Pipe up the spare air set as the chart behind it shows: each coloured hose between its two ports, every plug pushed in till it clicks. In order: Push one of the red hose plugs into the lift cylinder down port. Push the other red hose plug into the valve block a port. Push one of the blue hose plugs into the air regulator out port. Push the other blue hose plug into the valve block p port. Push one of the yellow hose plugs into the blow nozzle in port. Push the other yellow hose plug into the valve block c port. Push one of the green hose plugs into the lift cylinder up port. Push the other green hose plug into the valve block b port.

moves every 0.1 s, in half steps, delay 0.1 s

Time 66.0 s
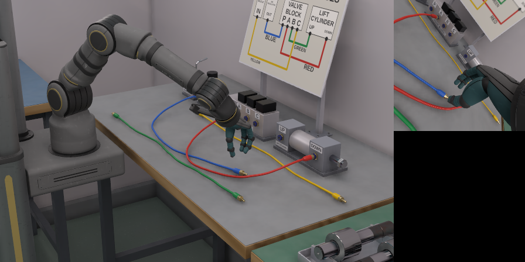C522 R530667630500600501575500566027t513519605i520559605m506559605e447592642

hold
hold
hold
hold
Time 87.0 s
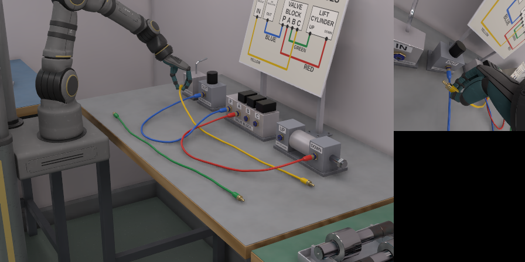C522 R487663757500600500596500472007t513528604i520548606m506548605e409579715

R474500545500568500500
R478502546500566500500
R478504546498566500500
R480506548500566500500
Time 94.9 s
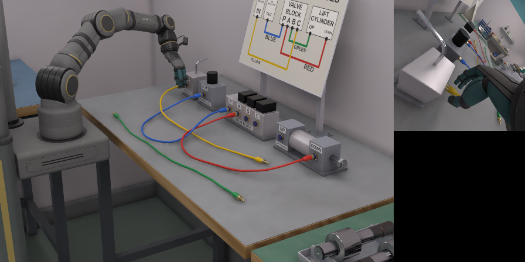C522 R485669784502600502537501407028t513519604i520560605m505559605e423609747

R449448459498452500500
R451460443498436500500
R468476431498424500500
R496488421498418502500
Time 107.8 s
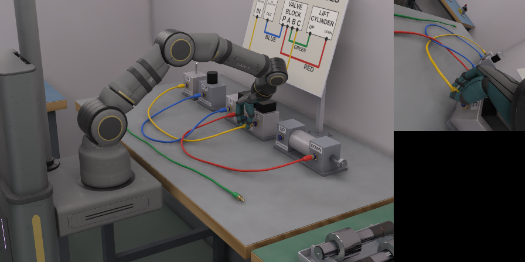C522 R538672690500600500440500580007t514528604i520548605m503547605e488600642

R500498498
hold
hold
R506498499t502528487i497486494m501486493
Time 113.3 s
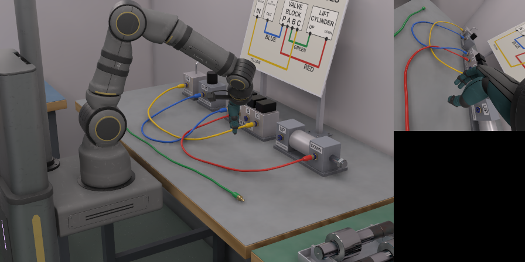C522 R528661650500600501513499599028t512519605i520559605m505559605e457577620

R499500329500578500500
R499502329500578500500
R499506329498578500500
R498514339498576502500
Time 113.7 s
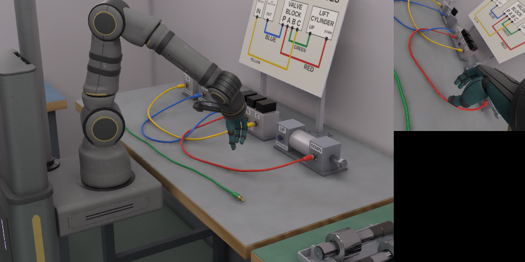C522 R528661627500600501548499588028t512519605i520559605m505559605e451576616

R498524353498568502500
R499530379500556502500
R500530407500544500500
R502522440498528500500
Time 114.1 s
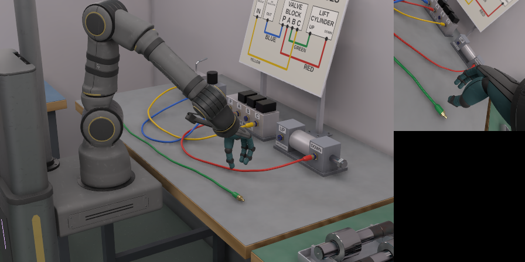C522 R527664601500600501579499561028t512519605i520559605m505559605e451576614

R500512466498516500500
hold
hold
R502500500
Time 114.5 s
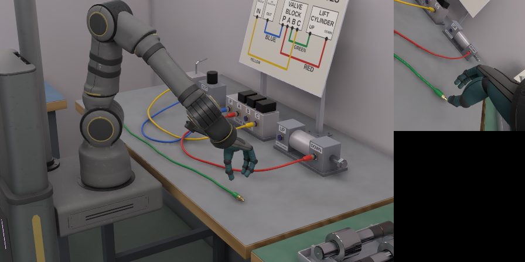C522 R527666595500600501585499553028t512519605i520559605m505559605e452576614

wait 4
R502500502
hold
hold
R499518508500498500500
R496534516
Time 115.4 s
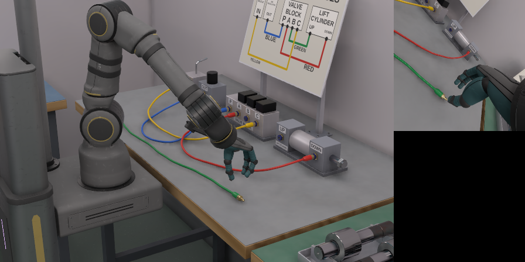C522 R527667595500600500585499553028t512519605i520559605m505559605e453576614

R493552521500496502500
R493560523
R496558518
R497552512
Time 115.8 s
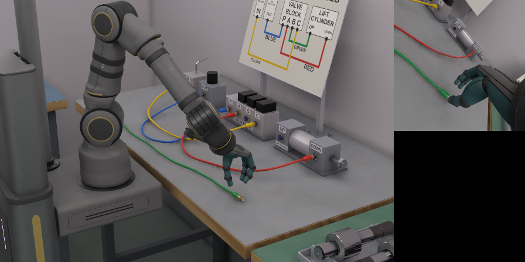C522 R526674598500600500584500554028t512519605i520559605m505559605e457577614

R499544506498500500500
R500536502
R500524502
R500514500
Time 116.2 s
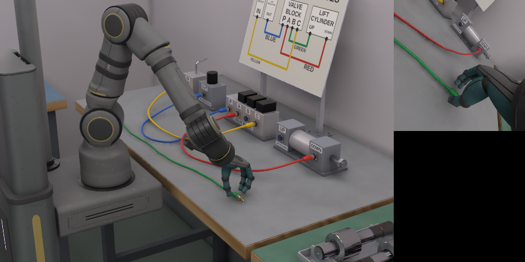C522 R526681599500600500584500555028t512519605i520559605m505559605e462578614

hold
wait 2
Rt500504500i500498501m500497500
Rt500506500i500496501m500495500
Ri500495500m500495500
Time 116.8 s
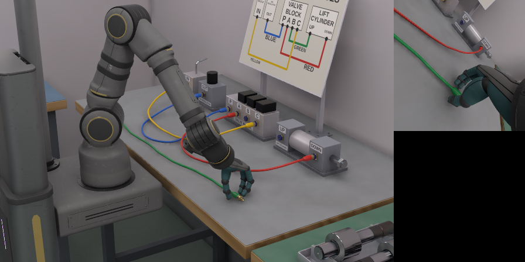C522 R526682600500600500584500555027t512520605i520559605m505559605e462578614

Rt500506500i500493500m500494500
Rt500506500i500492500m500494500
Rt500506500i500493500m500494500
Rt500507499i500492499m500494499
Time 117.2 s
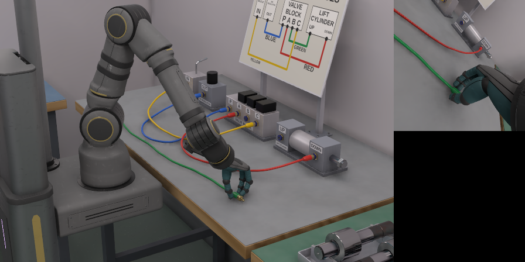C522 R526682600500600500584500555015t512526605i520554606m505552606e462578614

Rt500501499i500491499m500499499
hold
Rt501512497i499495498m499494498
Rt503522492i497492496m499490496
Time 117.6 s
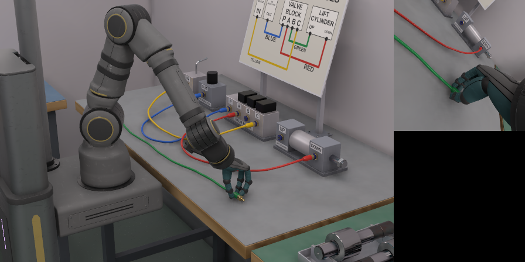C522 R526682600500600500584500555011t512526605i521548607m506551605e462578614

Rt504529488i497489494m499487494
R500498500t503526489i497487495
R502482500i497487495
R502460502500498500500t503525489
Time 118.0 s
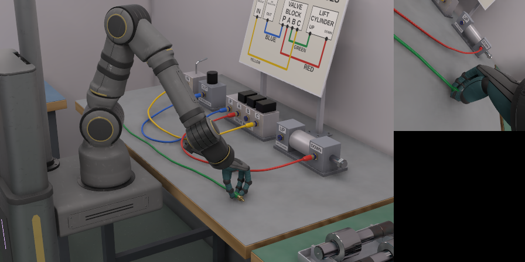C522 R526682600500600500584500555007t513530605i521549606m505550606e462578614

R506442515500486500500
R512434530500472500500
R518436547500454500500
R525442558500442502500
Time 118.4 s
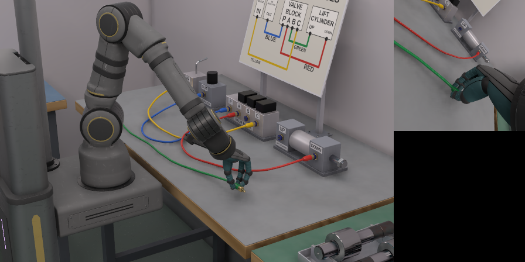C522 R527675601500600500581500559007t512530605i519549606m505550606e457577614

R528448568500434502500
R529456572500432502500
R530464578502430500500
R532472581502430500500
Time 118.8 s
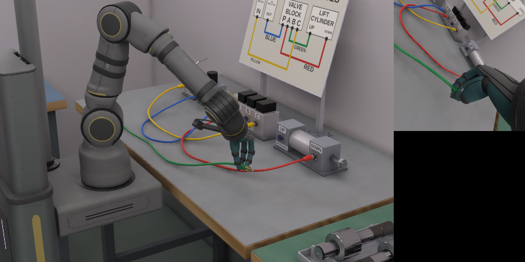C522 R531666611500600499557501582007t512530605i519549606m505550605e459577616

R532484585502430500500
R533492589502430500500
R535500591500428500500
R535502591500428500500
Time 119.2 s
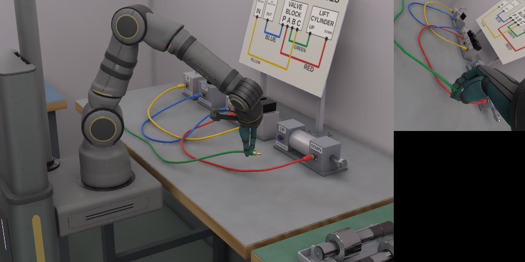C522 R535663624500600500523500597007t512530605i519549606m505550605e467579618

R537504593500430500500e570540537
R537504593502430500500
R537506593502430500500
R537510593502432500500
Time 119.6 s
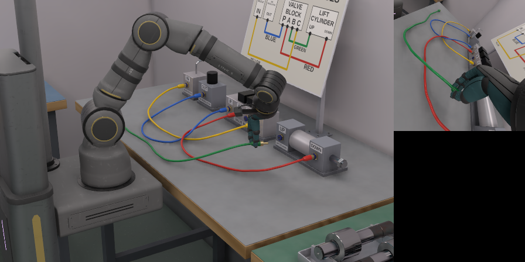C522 R542663640500600499480501598007t512530605i519549606m505550605e480587625

R535522591502440500500
R533534587500450500500
R527542574500464500500
R521540557500478500500
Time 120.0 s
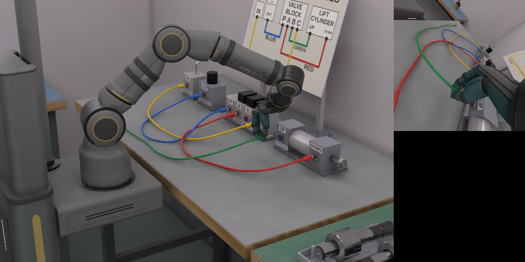C522 R547667654499600500450500586007t512530605i519549606m505550605e490597630

R514530536
hold
hold
hold
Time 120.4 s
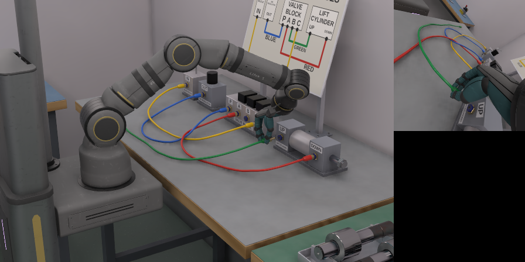C522 R549671660499600499444500583007t513530605i519549606m505550605e493601632

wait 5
R500498498
hold
hold
R502500500
R506500501500502498500
R510500503
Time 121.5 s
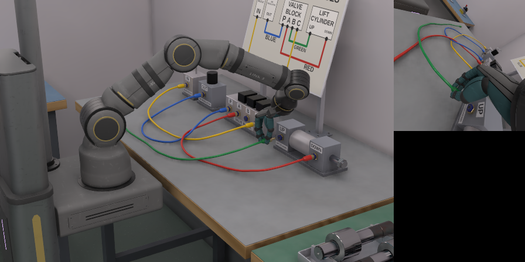C522 R549671660499600500444500583007t513530605i519549606m505550605e493601632

R512500503500504498500
R513500506
R513500506
R513500508
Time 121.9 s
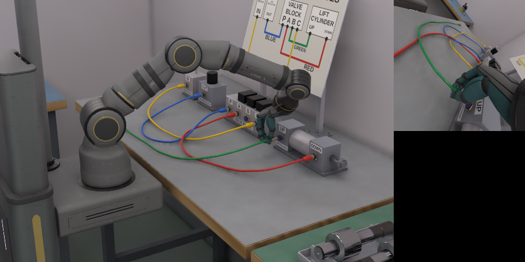C522 R551671660500600500445500584007t513530605i519549606m505550605e494602632

R513500508
R511500507
R511500505
R509498505
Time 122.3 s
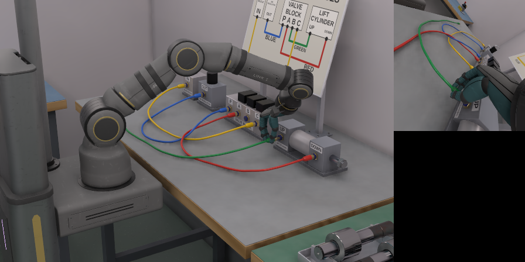C522 R553672662500600500446500584007t513530605i519549606m505550605e495604633

hold
R500500500
R500500498
hold
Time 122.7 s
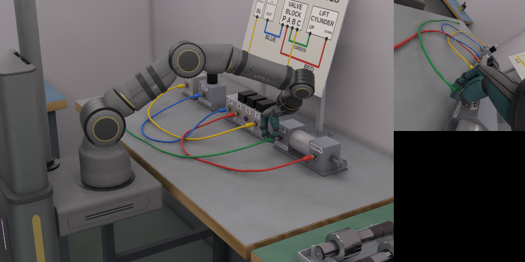C522 R554671662500600500446500584007t513530605i520549606m505550606e496605633

hold
hold
hold
R504500501
R510500501t505534481i497481491m499482490
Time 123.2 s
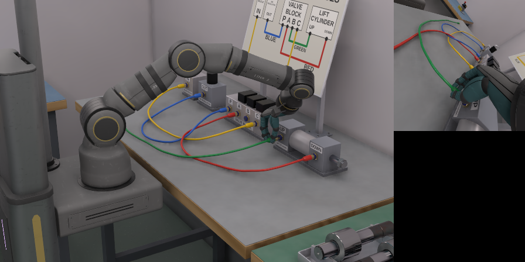C522 R554672662500600500445500584007t513530605i519549606m505550606e496604633

R514500504t506538477i496479490m498480489
R518498504t506538476i496478489
R520500504m499480488
R520500504t505538476
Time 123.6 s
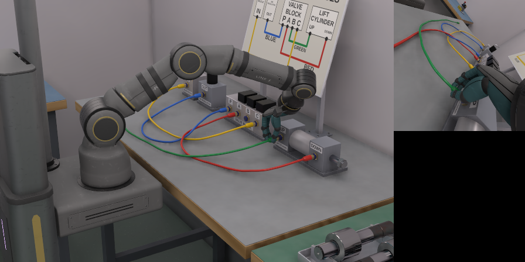C522 R555671662500600500445500584006t514531604i522549606m507550606e497606633

R520500504
R523500507
R523500509
R521502511
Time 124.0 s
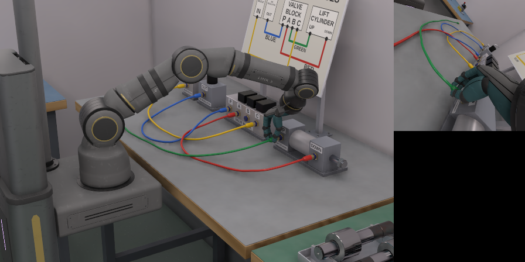C522 R556671662499600499445500584006t515532604i523550606m507551606e498608633

R519500512
R513500512
R507498507
R501500504
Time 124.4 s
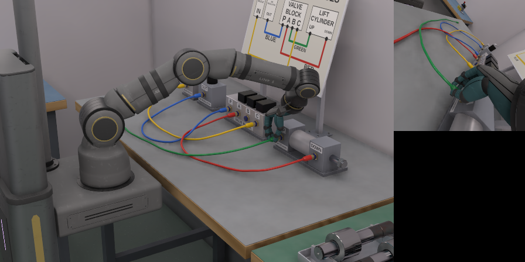C522 R557672663500600499445500584006t516532604i523551606m507551606e499610633

R496500499
R492500497
R492500497
hold
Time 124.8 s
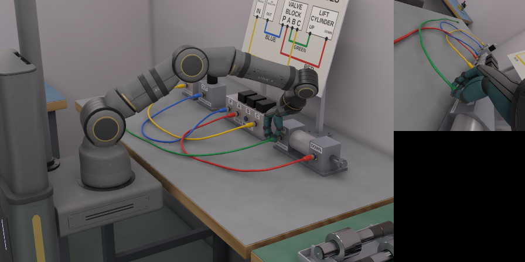C522 R556672663501600500446500584006t514532604i522550606m506551606e497607633

hold
hold
hold
hold
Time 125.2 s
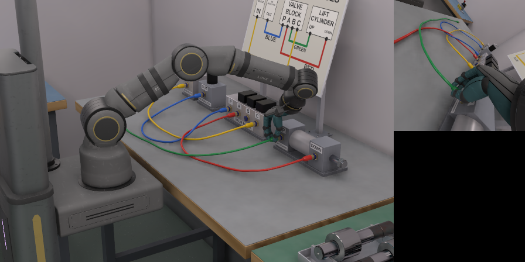C522 R556672663501600500446501584006t513532604i522550606m506551606e497607633

R498498500500500500500
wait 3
Rt505536478
Rt504530484i495482492m498483491
Rt501510496i497495497m499495496
Rt499491500i499506499m499506499
Rt499488500i500509499m500508499
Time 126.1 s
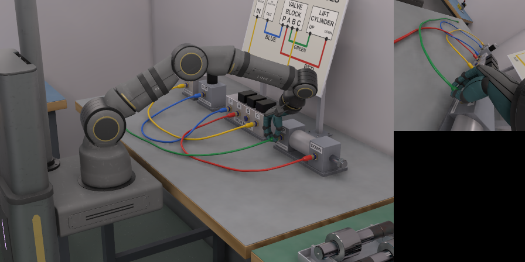C522 R556672663501600500446501584009t513530604i520551606m506552605e497607633

Rt500487500i500510499m500509500
Ri499506500m500505500
Rt500497500i499502500m500501500
hold
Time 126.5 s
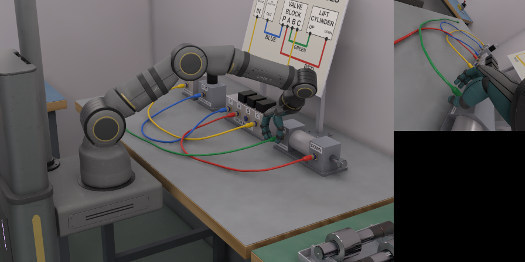C522 R556671663501600500446501584029t513518604i520560605m506560605e497606633

R496484498
R487462492500502502500
R468446482500514502500
R445442471500530500500
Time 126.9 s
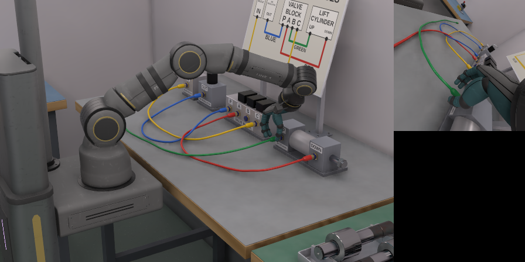C522 R554667662500600500447500585028t513519604i520560605m506559605e495603632

R419452488502548500500
R395464517502560500500
R386480560502562502500
R383490594500556502500
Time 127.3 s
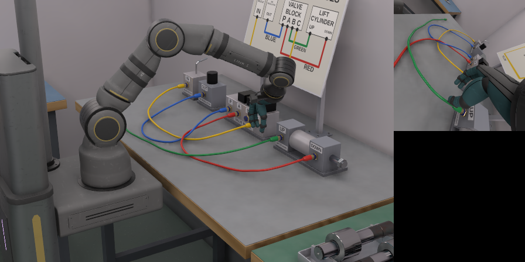C522 R543661662501600500469500595028t513519604i520560605m506559605e483590630

R386498619500552502500
R389500627500548502500
R391500631500548502500
R390498633500548502500
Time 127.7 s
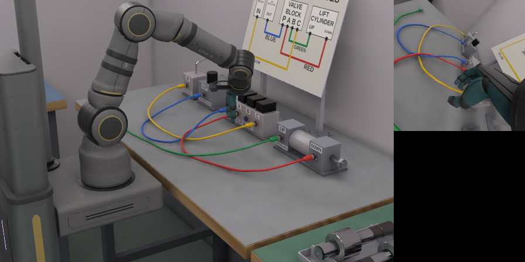C522 R523661682500600500500500600028t513519604i520560605m506559605e462579629

R390498633500548500500
R390498633502548500500
R391498627502548500500
R390498621502546500500
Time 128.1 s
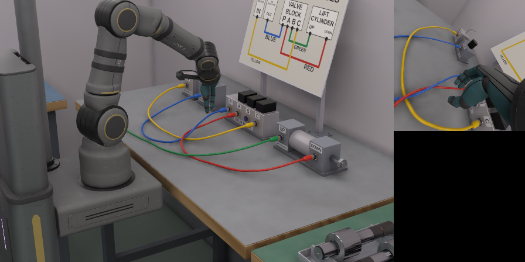C522 R506661703500600499526501597028t513519604i520560605m506559605e453577629

R388498607502546498500
R384498592504544499500e461500523
R377496579504544499500e457502523
R365496566504546501500e453502522
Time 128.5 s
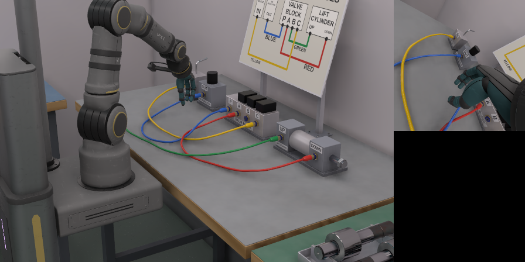C522 R488661718500600499548501588028t513519604i520560605m506559605e448577632

R352496558504548499500
R345496549504550499500
R339496546504552499500
R337498546504552499500
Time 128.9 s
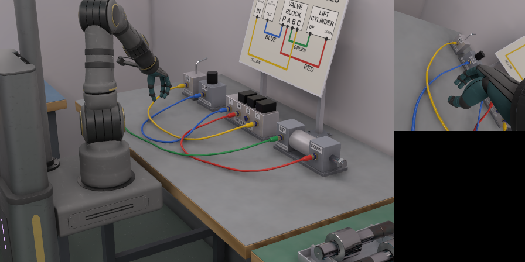C522 R468661725500600499566501575028t513519604i520560605m506559605e443577635

R339504548502552498500
R352516552502548498500
R372526554502542500500
R403530550502534500500
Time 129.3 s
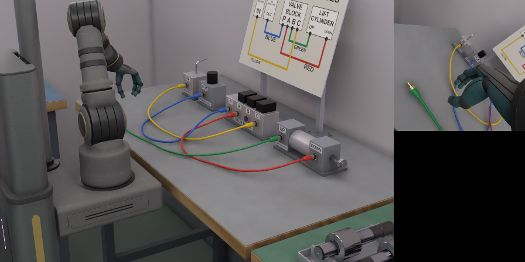C522 R443662733501600500584499555028t513519604i520560605m506559605e433581644

R432528540500524502500
R461520525500516502500
hold
hold
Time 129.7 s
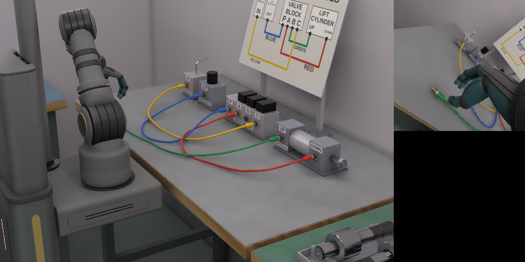C522 R432666740500600500591500542028t513519604i520560605m506559605e425589655

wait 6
R504498499
hold
hold
R506516499
R508534497
